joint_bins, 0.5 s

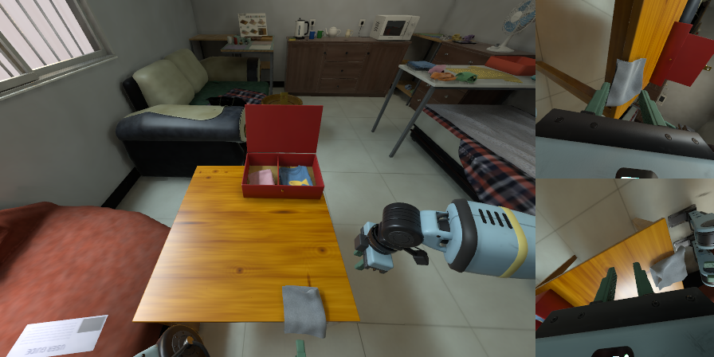R joints 108 60 -104 118 71 -67 -12, 424 -271 687, 2 6 -100, -96 26 0, 30. L joints 58 -9 -127 87 -27 -111 29, 224 -84 578, 88 -6 -47, 47 0 88, 52. Torso joints 330. Base. Head 0 45. Camera 220 0 1233, 71 0 -71, 0 -100 0

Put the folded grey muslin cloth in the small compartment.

128 128 128 128 128 128 128 70 116 132 135 110 108 140 125 120 129 128 128 128 128 128
